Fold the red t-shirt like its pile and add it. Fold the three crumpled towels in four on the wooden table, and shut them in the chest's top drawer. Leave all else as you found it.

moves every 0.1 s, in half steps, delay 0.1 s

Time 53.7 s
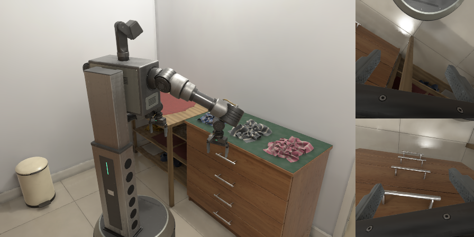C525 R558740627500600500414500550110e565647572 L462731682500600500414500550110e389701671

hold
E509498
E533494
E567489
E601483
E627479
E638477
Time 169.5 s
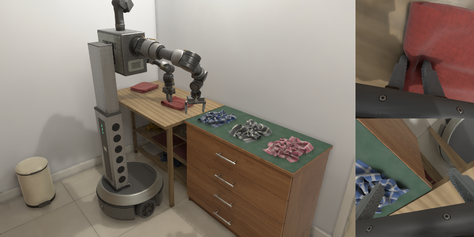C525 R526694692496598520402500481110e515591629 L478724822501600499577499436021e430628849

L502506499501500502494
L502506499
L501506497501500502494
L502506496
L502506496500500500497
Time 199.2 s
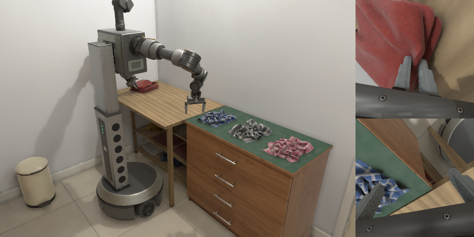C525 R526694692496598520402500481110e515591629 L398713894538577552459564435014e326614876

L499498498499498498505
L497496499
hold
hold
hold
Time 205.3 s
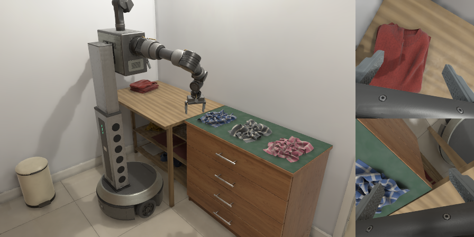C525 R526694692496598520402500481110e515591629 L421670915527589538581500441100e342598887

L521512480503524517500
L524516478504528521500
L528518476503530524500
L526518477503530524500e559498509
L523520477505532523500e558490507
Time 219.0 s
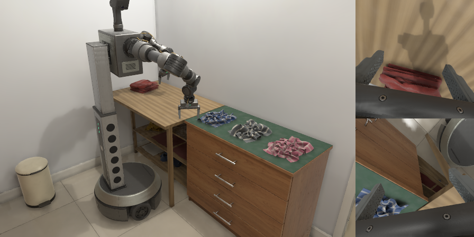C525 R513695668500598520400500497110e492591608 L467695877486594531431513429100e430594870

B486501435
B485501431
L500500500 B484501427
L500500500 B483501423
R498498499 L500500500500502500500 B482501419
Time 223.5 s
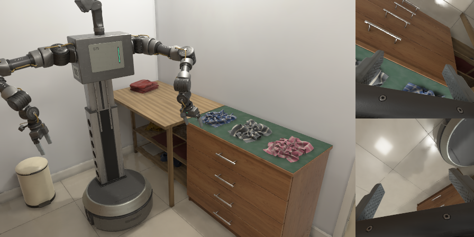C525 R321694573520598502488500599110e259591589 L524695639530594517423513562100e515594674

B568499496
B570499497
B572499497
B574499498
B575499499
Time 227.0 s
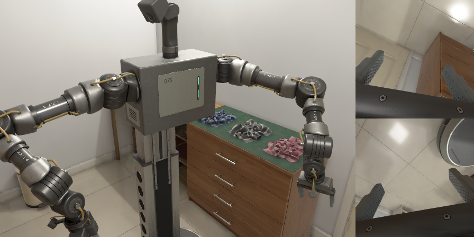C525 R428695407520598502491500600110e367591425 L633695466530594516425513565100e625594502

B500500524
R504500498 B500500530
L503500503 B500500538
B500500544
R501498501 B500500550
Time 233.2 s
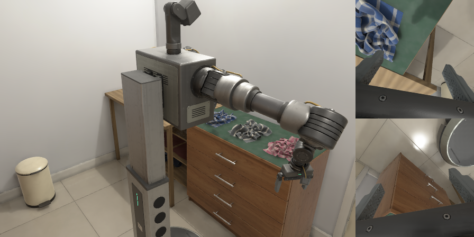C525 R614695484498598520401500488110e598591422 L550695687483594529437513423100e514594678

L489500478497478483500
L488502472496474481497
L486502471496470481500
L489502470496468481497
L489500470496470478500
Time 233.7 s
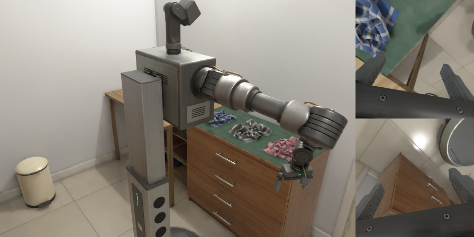C525 R614695484498598520401500488110e598591422 L547695681492597524459519411089e506595682

L489502470496470478500
L489502473496470478500
L491502474496470481495
L491502474496470481500
L492502473497470479497
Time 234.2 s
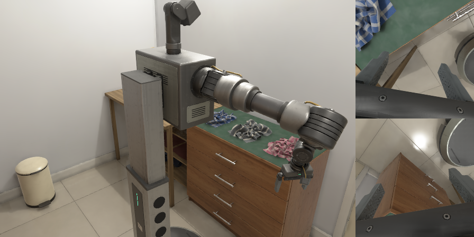C525 R614694484498598520401500488110e598591422 L544695674504598521488521403084e497598687

L494502474496470478500
L494502477496470478497
L494502477495470479500
L494502477496470481497
L496502478497470479500
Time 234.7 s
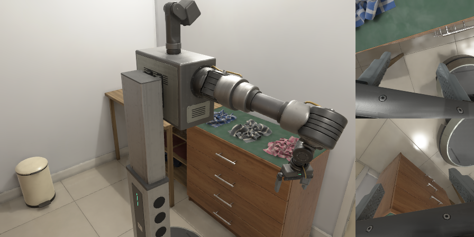C525 R614695484498598520401500488110e598591422 L542696667517596521519517403075e489601689

L496502478497470479497
L496502481497470479500
L497502479495472479500
L498502482495470479500e491512499
L498502482496470481495
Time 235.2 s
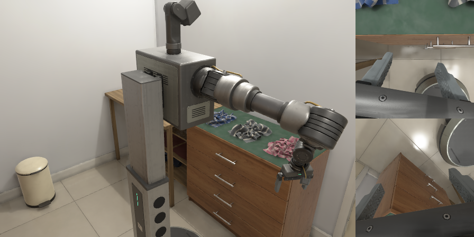C525 R614695484498598520401500488110e598591422 L542696662529593524546508412072e485606689

L499504480495470479500
L499506480492470480497
L500510478491470482500
L502510479490472483500
L502508487492482490500
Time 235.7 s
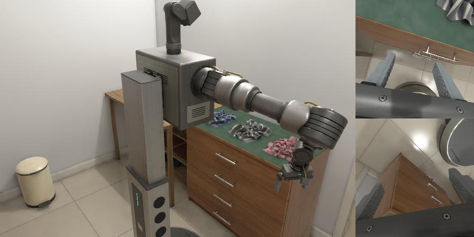C525 R614695484498598520401500488110e598592422 L542698657537589527569493428064e483611688

hold
hold
hold
L502508489496488492497
L506516480493476485494
L508520474491470482500
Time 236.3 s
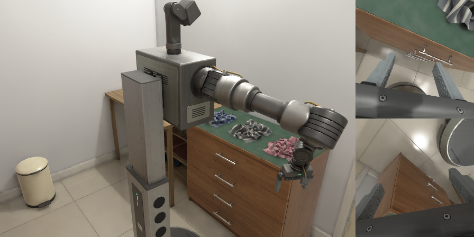C525 R614695484498598520401500488110e598591422 L542699655539588527574487434064e482614687

L510520475491470482497
L510524475488470482500
L511526476488470482497
L511526476489470480500e497532483
L514526476491470482497e506530485
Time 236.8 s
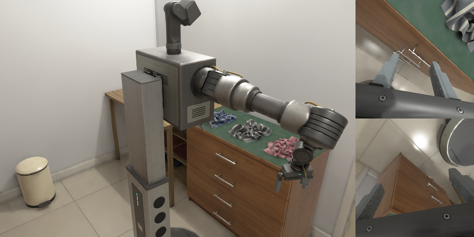C525 R614695484498598520401500488110e598592422 L545705649545584531586470458052e482624683

L515528479491470482500
L514528480488470482500
L514528483489470480500
L516528484489470480495
L516528487488472482500
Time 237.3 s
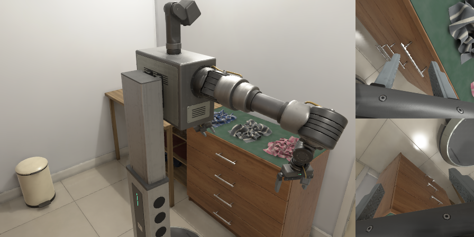C525 R614695484498598520401500488110e598591422 L548713643549579536587453486049e485629679

L515528489485476480497
L517528490481482478500
L520528492478488475497
L520530492474492475500e534502482
L521530495475494473497e501526484
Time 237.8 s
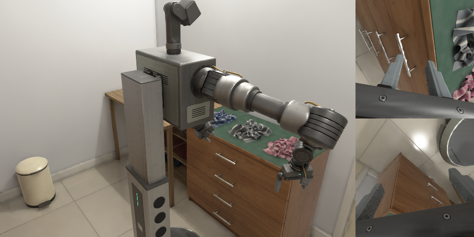C525 R614695484498598520401500488110e598591422 L552720640556575535577437510039e500627675

L519532496475494473500e474544485
L521534497475492473500e462550484
L523536499473492472500e454556483
L523534499475494473496e450556481
L516526501480496479500e458544483
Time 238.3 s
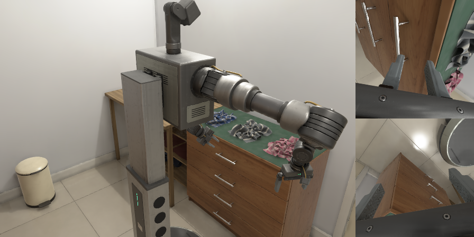C525 R614695484498598520401500488110e598591422 L558729639571566523560426530036e495637670

L509518504486496485500e470530487
L505510503e484518491
L502504501
hold
hold
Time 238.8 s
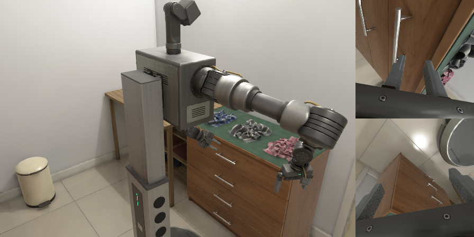C525 R614695484498598520401500488110e598591422 L561733640578560518550423540032e489644668

hold
R500510500e500510500 L500510500e500512500
R500526500e500526500 L500526500e500528500
R500542500e500542500 L498544499e499544497
R500552500e502548501 L500550500e499550494
R498554499e503548502 L500552500e499550494
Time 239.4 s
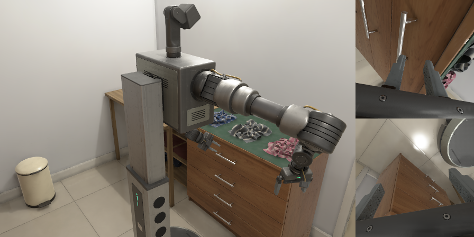C525 R614699484498598520401500488110e598596422 L561738640578560518550423540032e488649667

R498546499e502544501 L500546500e501546498
R500532500e498540496 L500534500e501538506
Re496524495 Le500522507
hold
hold
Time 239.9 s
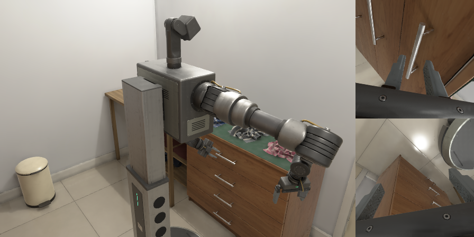C525 R614710483498598520401500488110e598607422 L561748640578560518550423540032e488659668

hold
R500502500
L502504501
L511510502e497510493
L522518503e493518485
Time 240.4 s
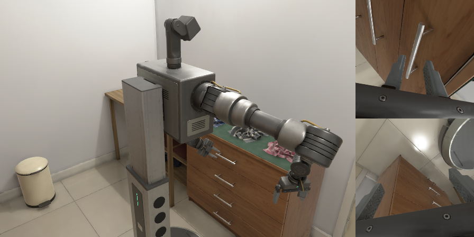C525 R614709484498598520401500488110e598606422 L561748640578560518550423540032e488659668

L534526504e496524478
L542532507e502528472
L546534507
L546534507
L537526506498498499500
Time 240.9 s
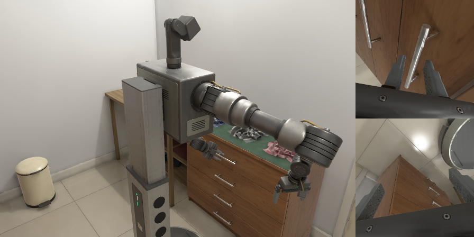C525 R614710484498598520401500488110e598606422 L570755641578560518550423540032e489665662

L522520503
L511510502
hold
hold
hold
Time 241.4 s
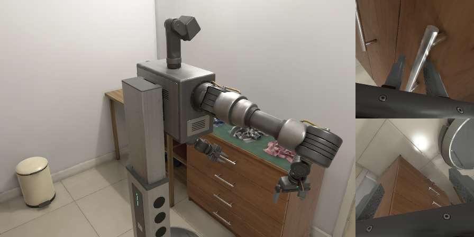C525 R614709484498598520401500488110e598606422 L576759642578560518550423541032e492668657

L500500500500500500468
hold
hold
hold
hold
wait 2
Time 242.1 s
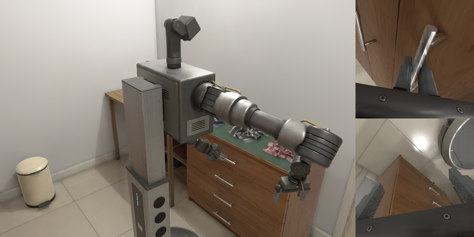C525 R614710484498598520401500488110e598606422 L576759642578560519550423540012e492668657

hold
L493502495
L482502488
L468502476
L453502463
L436502449
L426506442496502502500
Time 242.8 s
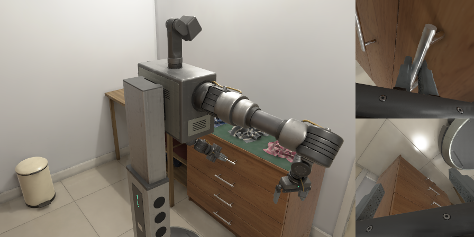C525 R615710484498598520401500489110e598606422 L575758641578559520549422540012e491668657

R496498499 L426506442
L431508445
L434508448
L432508447
L431510445
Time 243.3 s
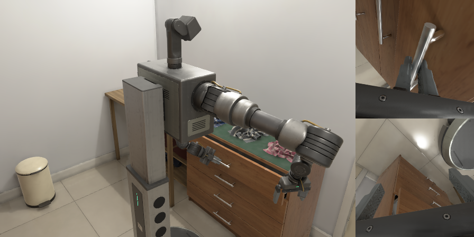C525 R614710484498598520401500488110e598607422 L563758632578559520549422539012e485671656

R495498497 L431510445
L431510445
L431510445
L431510445494502505500
L429508444
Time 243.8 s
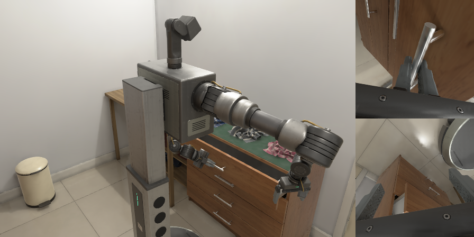C525 R614710484498598520401500488110e598607422 L552758623579558520548422539012e479675653

L429508444493502507500
L431508445
L432506447
L432506447
L431504445
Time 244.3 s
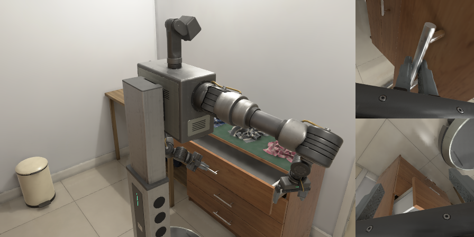C525 R614710484498598520401500488110e598607422 L541758615578560519550423541012e472679650

L431504445
L431504445
L432504447
R497498498 L437504450
L446502456
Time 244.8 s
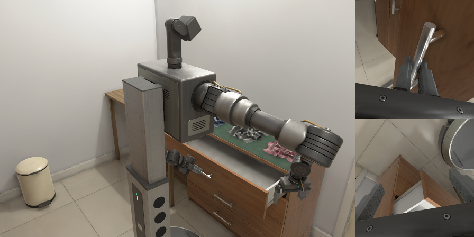C525 R614710484498598520401500488110e598607422 L530758606577561518550424541012e465683643

L458502466497500505500
hold
hold
hold
L483502486496502502520
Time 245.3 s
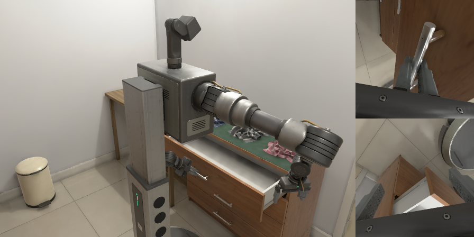C525 R614710484498598520401500488110e598606422 L525758602577561519551424541012e462685640

L488502489
hold
L497500501
hold
R502500501
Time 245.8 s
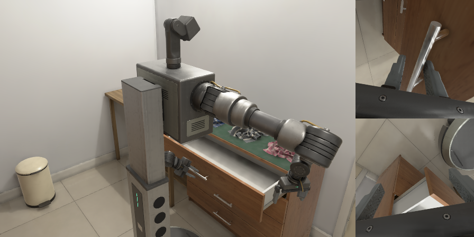C525 R614710483498598520401500488110e598607422 L523758601576562517552425542032e462684641

hold
hold
R500496500500500500495 L476484496e459500496
R500492500500500500488 L457464492503500499500e427498494
R501488503499494497500 L452448492503502502500e420492501
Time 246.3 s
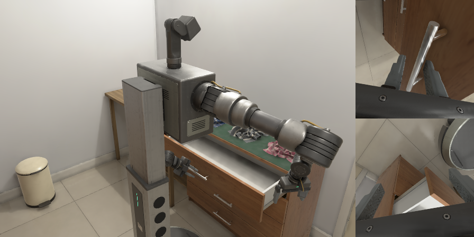C525 R614709484498598520401500488110e598606422 L521756600576563517552425542032e459684641

R501486503497488493484 L465436495504506505500e430486510
R503486509495480489500 L483430500503512514500e442476528
R505486518494472484496 L501426506503518521503e455470537
R506488526494468481500 L514426512501520523500e467470538
R506488533494468481495 L516426516501520523500e484474538
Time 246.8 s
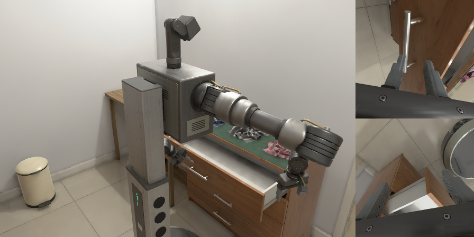C525 R615706486504598517404509472090e598606422 L516739600570571512564431534032e442680645

R505488539492468483500 L519428518501522523500
R505488542492468483496 L524432519501522523504
R507490543494468484500 L524442521501520523500
R506490541494470484500 L525452517501518520500
R505492528496480488500 L514468515501512516500e552448572
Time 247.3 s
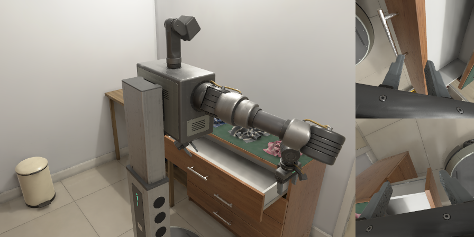C525 R616703496515598514418520446081e605610429 L521722605555584501582446520036e445673656

R503496514 Le509466540
R499498502500498500500 Le469492503
R497500498 Le446506483
Le448506481
Le458508481
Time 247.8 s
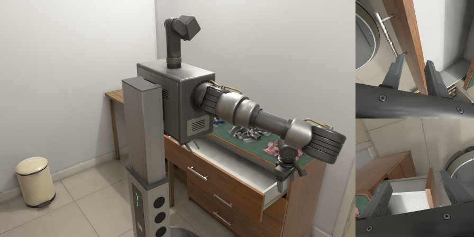C525 R616702499517598514423522440081e607611432 L522719606551586500585450516036e446667663

Le459510479
R502500501500500500496 L501500498500502500500e463508480
R501498506499498497500 L510492490498506499500e508494510
R500498510499494497500 L515488486498508499500e569470552
R501498513498490499500 L513488502503508502500e612444584
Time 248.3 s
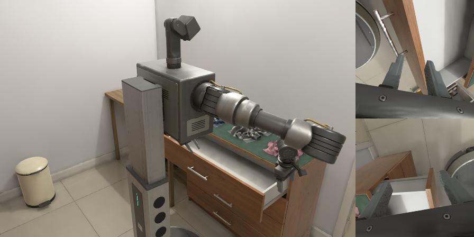C525 R616702499518597514424523439081e608611433 L523718605551586498585449514036e439669660

R504498515498490499500 L505494513505506506500e624426585
R504498515499492497500 L510492490501508503500e656420570
R501496513499492497500 L509492477498510503500e690410552
R500496510498490499500 L498496503504510505500e705378536
R504498515497490498495 L495496540512508508500e707354513
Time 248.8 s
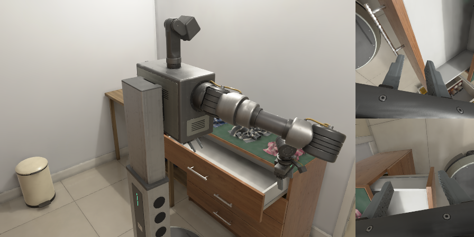C525 R617701503518597515429523433077e610612435 L527715603550587496587451507036e474652677

R505498521498488496500 L502494547514508507500e714346474
R505496528498486496500 L511490537514512507500e688372444
R505494528498484496500 L516488530513514506500e638400437
R506494531498484496496 L519488525512514508500e597420447
R507492543497478493500 L530484530515520510500e571424456
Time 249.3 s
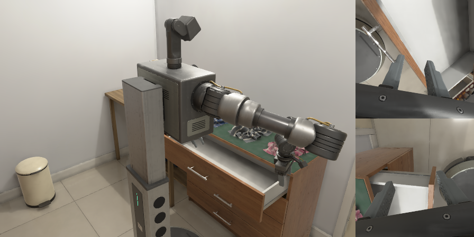C525 R618701509519597515439524424068e613613441 L529713611545589501589455494036e518621673

R513490562496470492495 L546480536519526511500e546430471
R516490572496466492500 L556478538521530512500e518442491
R518490573496466492496 L561478539521530512500e498458506
R517490575494466491500 L560478536521530512500e488476514
R515492573494466491496 L557480534521530512500e488488514
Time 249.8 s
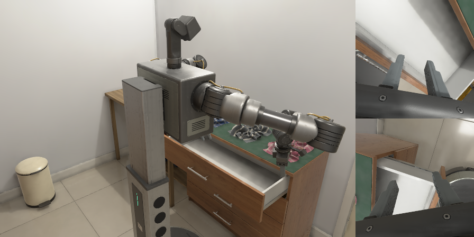C525 R622698525521596517463524410059e620615455 L542708620537593506588467466036e526606668

R514492575496466492500e526492576 L555480530519526511500e490496508
R512494574496466492500e524486572 L552482526516522509500e498490499
R512494574494466491500e519490571 L552482523513514506500e511484495
R512494574494466491495e513498569 L553482522509508504500e516476487
R512494574494464491500e511498568 L552482519507504505500
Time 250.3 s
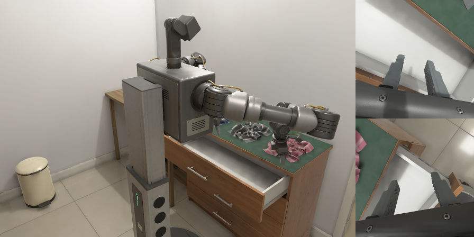C525 R626697544523596519494521402050e627614474 L556703628531594513581480445036e525603670

R511494576494464491500 L552482516507504505500
R510494577494464491500 L552484516507504505500
R509494579496464492496 L553484514507504505500
R509496579496464492500 L553484514507504505500
R509494579494464491500 L553486512507504505500
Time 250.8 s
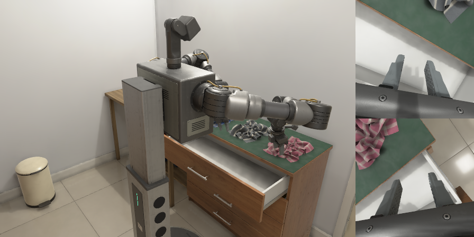C525 R628695564524595521527515405046e629613492 L570699632528595517580487441036e529597666

R509494579494464491500 L551488511507504505500
R508496581496464492496 L552488509508504503500
R507498582496464492500 L553486507508506503500
R507496582494464491497 L554488506508504506500
R507496585494464491500 L554490506508504506500
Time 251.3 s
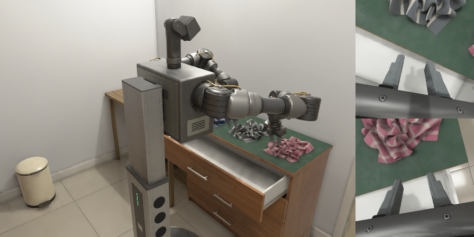C525 R631694585523594524557507418039e627613509 L583695634525594522578494437036e535594659

R506496584494464491500 L551492503507504505500
R505498567496472492500 L540494501505504503500e523494467
R503498548499480494500 L529494500504502501500
R500498524499490497500
R500500507
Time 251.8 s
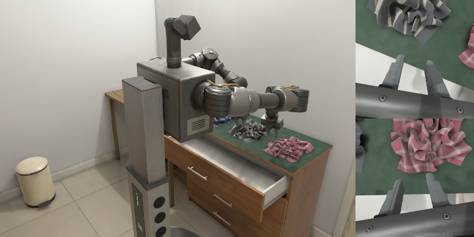C525 R632694602522594526576500434039e623610526 L594694635522594526576500435036e541593650

L500500500500500500500
hold
hold
B501500499
R499500497 B507500489
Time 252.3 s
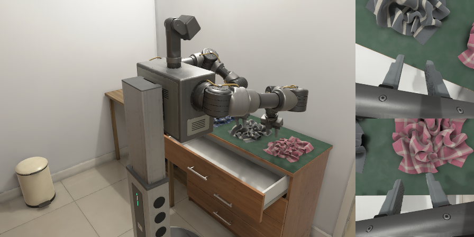C525 R632694603523594526576500435039e622611527 L594694635522594526576500435036e542593650

B518500472
R504502498 L504502498 B528499454
R511506498 B534498445
B533498447
B527499459
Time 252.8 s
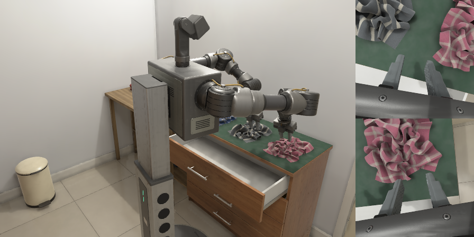C525 R650694588526594522566499425039e629611516 L617694625526594523567500426036e563593648

B514500479
R487492505
L487494505
hold
hold
